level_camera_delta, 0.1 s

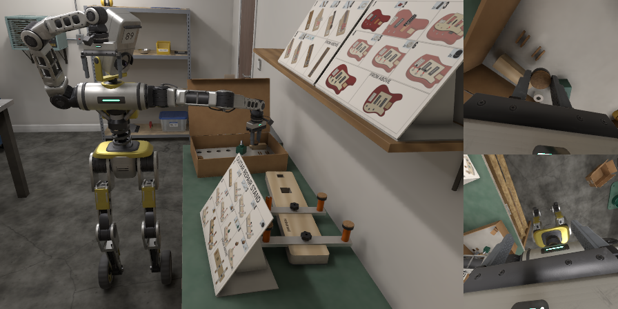R -479 271 1264, 0 100 0, -99 0 -13, 110. L 155 697 1673, 0 100 0, -73 0 -68, 37. Base. Camera 783, 2 42 91, 100 -4 0

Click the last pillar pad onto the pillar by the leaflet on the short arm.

R500500500 L500449497500500500463 B500500500
